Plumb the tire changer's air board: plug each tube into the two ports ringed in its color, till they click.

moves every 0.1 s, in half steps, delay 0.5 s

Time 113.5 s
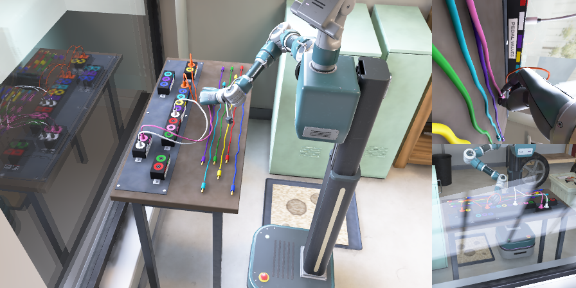C544 R488781611495565576400496497002t513535625i515560627m506543574r490540566l479539559e568709626

Rm500500497r500501497l500500498
R506506499
R504500498500500498500m500500497r500501498l500501498
R502488498500500500500
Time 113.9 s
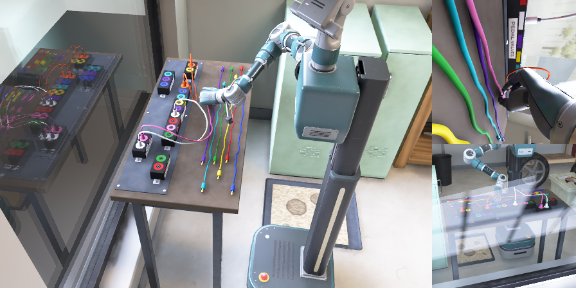C544 R488781611495565576400496497000t514538624i515560626m506544570r490540562l479539556e568709626

R502460498
R500430498494500501500t503523491i505473488m500501498r499501499l500501499
R500398500480498500500t502515495i503481493
R502378502466498497500t502511497i503484495l500501499
R500362502453498496500t503513496i503483494r500501499
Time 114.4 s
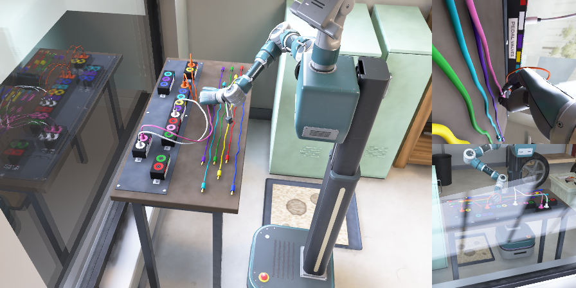C544 R488781611495565575400496497000t514538624i515560626m506544566r490541558l479540553e568709626

R498360496445498497500t503515495i503484494
R486368481443496497500
R472386461441496496500t503518494i503482493
R453430434441496496500t503521492i503479491
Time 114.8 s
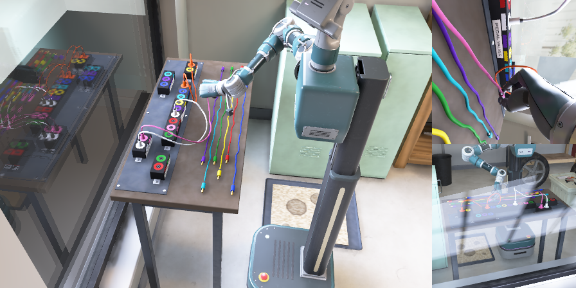C544 R488769611495570571400496497001t513537624i516559626m507545563r490542557l478541551e572702628

R439470413441496494500t502519493i502481492e442512502
R432496404441496494500t503515495i502485494
R430500404441496496500
R432504402441496496500t503518494i503482493
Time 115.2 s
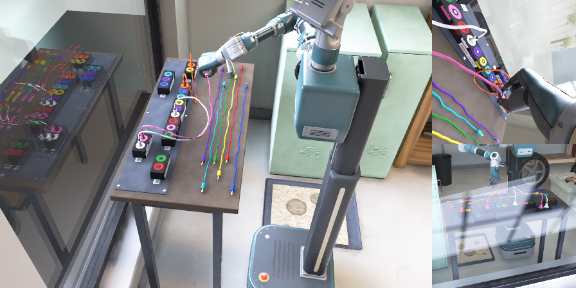C544 R487743609495590543400497496001t514535625i516559626m507545563r490543556l478542551e585687630

R432502400441496496500t503521492i503479491
R430502396443496495500t503519493i503481492
R430512398445496495500t504521492i504479491e425540473
R442544415449496495500t504523491i504477490e443548473
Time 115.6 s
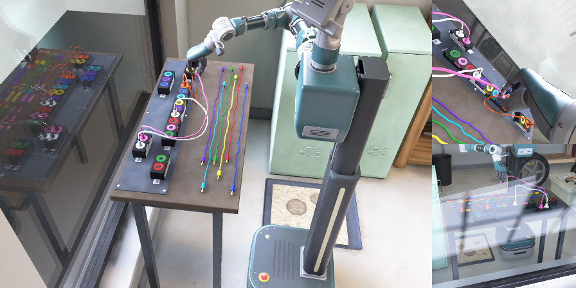C544 R476734593498600504400499494001t513536624i516559626m507545563r490543556l478542551e575689630

R460580442455498496500t505526489i504474488
R481598472470498499500t506528488i503472486
R495594490484500500500
R502574498
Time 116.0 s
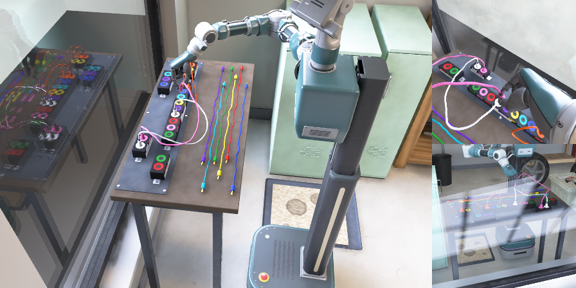C544 R461734571503593464400500492001t513536624i516558626m507545563r490543556l478542551e559696627

R504556498
R502536496t506521492i504479491
R502522498t505513496i502487495
R502510498
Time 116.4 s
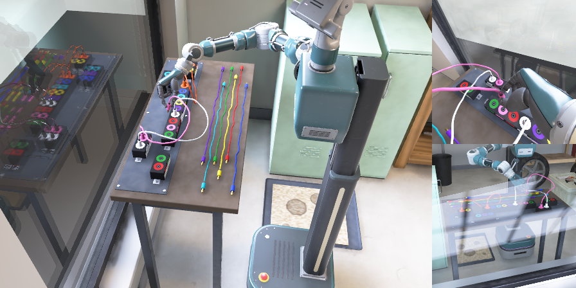C544 R452747557507577437401500489000t512536624i516558626m507545563r490543556l478542551e550707621

R502504498i502486495
hold
hold
hold
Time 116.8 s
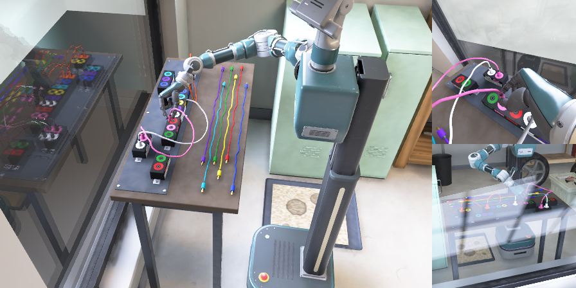C544 R452759557506576435401500490001t512536624i516558625m507545563r490543556l478542551e550713619

hold
hold
hold
hold
